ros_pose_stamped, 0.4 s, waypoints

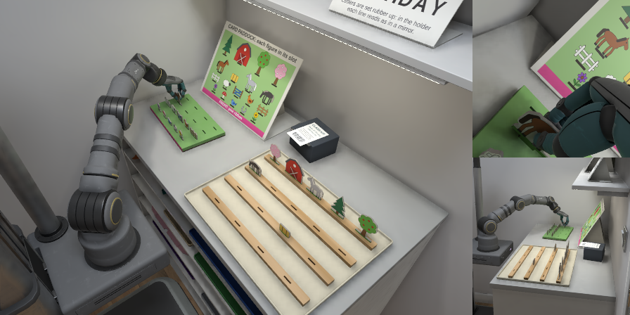R 518 435 47, 11 -2 -99, 99 -8 11, 0, tips 13 33 104, 17 44 105, 4 44 105. Base. Camera 37 -617 769, 43 59 -68, 80 -59 -1
pose: {position: {x: 0.5176, y: 0.4352, z: 0.0467}, orientation: {x: 0.732, y: 0.679, z: 0.032, w: 0.043}}
gripper: {position: 0.0000}
thumb: {thumb_x: 0.0129, thumb_y: 0.0329, thumb_z: 0.1038}
index: {index_x: 0.0170, index_y: 0.0435, index_z: 0.1052}
middle: {middle_x: 0.0038, middle_y: 0.0442, middle_z: 0.1052}
base: {forward: 0.0000, left: 0.0000, turn_left: 0.000}

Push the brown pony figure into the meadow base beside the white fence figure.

pose: {position: {x: 0.5179, y: 0.4355, z: 0.0421}, orientation: {x: 0.732, y: 0.679, z: 0.032, w: 0.043}}
gripper: {position: 0.0001}
thumb: {thumb_x: 0.0146, thumb_y: 0.0452, thumb_z: 0.0989}
index: {index_x: 0.0166, index_y: 0.0347, index_z: 0.1016}
middle: {middle_x: 0.0039, middle_y: 0.0407, middle_z: 0.1036}
base: {forward: 0.0002, left: -0.0001, turn_left: 0.000}
